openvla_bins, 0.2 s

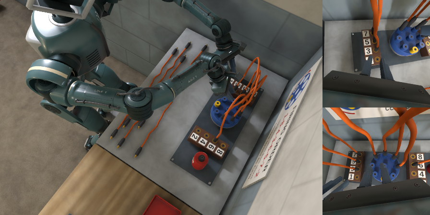R 282 -53 1096, 53 52 67, -31 86 -41, 22. L 308 -156 1202, 33 77 54, -80 53 -27, 23. Base. Camera 1139, 3 -42 -90

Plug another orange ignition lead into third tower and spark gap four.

94 120 119 128 123 117 52 112 110 124 129 132 137 52 128 128 128
